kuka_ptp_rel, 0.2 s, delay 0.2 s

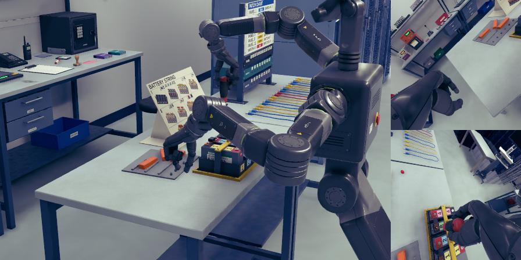R joints 125 21 -126 70 121 -109 170, 496 -225 307, 14 11 -98, -68 -71 -18, 31, tips 16 26 125, 22 72 129, 2 71 130, -11 42 63, -21 38 58. L joints 134 96 -127 128 76 -65 26, 366 372 201, 0 0 -100, -99 17 0, 6, tips 16 -32 124, 16 -62 126, 6 -43 74, -10 -40 66, -22 -39 59. Torso joints 373. Base. Camera -306 1658 792, 42 -85 -31, -90 -44 0

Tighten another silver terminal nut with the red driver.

R: PTP_REL {A1 0.63, A2 0.85, A3 0.46, A4 2.54, A5 -2.62, A6 1.38, A7 -5.17}
R: GRIP(42.7)
R: SET_thumb({thumb_x -0.2, thumb_y -0.3, thumb_z -0.6})
R: SET_index({index_x 1.5, index_y -1.5, index_z -1.2})
R: SET_middle({middle_x 2.7, middle_y -0.8, middle_z -2.3})
R: SET_ring({ring_x 0.1, ring_y -1.2, ring_z 1.0})
R: SET_little({little_x -0.4, little_y 0.1, little_z 1.1})
L: PTP_REL {A1 -0.03, A2 0.02, A3 -0.04, A4 0.00, A5 -0.04, A6 0.05, A7 -0.01}
L: GRIP(6.2)
